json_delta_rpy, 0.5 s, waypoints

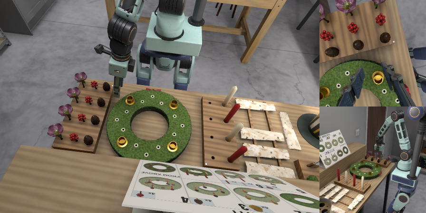R 378 -177 102, 1 -16 -99, -100 -1 0, 46. Base. Camera 853 7 716, -56 0 -83, -11 99 7

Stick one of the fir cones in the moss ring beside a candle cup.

{"arm": {"position": {"x": -57.8, "y": -76.4, "z": -15.3}, "rotation": {"roll": -2.7, "pitch": 0.0, "yaw": -0.4}}}
